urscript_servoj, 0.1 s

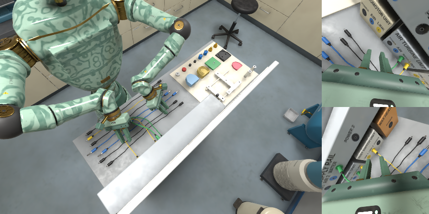R joints 109 21 -124 117 72 -95 3, 513 -118 147, 70 -16 -70, -55 -74 -38, 25. L joints 99 22 -120 112 76 -102 -6, 509 137 99, 62 27 -73, 57 -80 19, 25. Torso joints 367. Base. Camera 719 -128 855, -29 31 -91, 67 75 4
servoj([1.9085, 0.3689, -2.1594, 2.0504, 1.2626, -1.6495, 0.0590]) # right
rq_move(198) # right
servoj([1.7320, 0.3769, -2.0975, 1.9482, 1.3187, -1.7829, -0.0966]) # left
rq_move(198) # left
set_torso([0.367])
set_base([0.000, 0.000, 0.0000])

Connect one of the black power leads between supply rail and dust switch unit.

servoj([1.9086, 0.3323, -2.1793, 1.9809, 1.4335, -1.7198, 0.1353]) # right
servoj([1.7527, 0.3642, -2.1036, 1.9037, 1.4806, -1.8595, 0.0073]) # left
set_base([0.000, 0.000, 0.0001])
